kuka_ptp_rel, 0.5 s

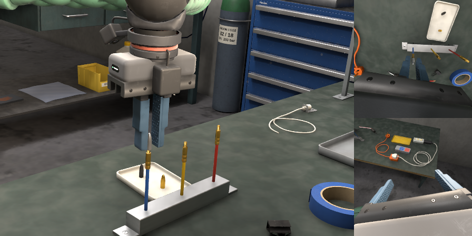R joints 76 30 -45 97 -99 77 -18, 869 -27 1156, 38 68 -63, 92 -31 22, 110. L joints -33 92 40 92 92 -96 42, 622 793 942, 0 0 -100, -63 78 0, 16. Torso joints 533. Camera 1296 868 1220, -94 -5 -34, -8 99 6

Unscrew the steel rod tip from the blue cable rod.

L: PTP_REL {A1 2.37, A2 0.17, A3 -2.62, A4 -0.07, A5 0.25, A6 0.10, A7 -59.58}
